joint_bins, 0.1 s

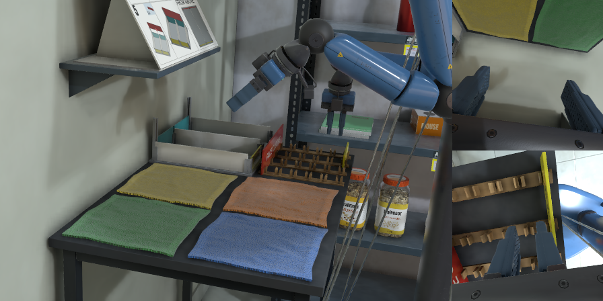R joints 3 -35 128 -8 -92 -94, 221 -253 925, 0 -13 -99, -100 -1 0, 24. L joints 12 -27 144 9 -72 -11, 403 250 1098, 71 0 -70, 1 100 1, 94. Torso joints 822. Base. Camera 83 1574 1395, 24 -92 -30, -96 -27 6

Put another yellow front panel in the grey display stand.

135 122 125 125 136 122 65 128 128 128 128 128 128 255 128 128 128 128
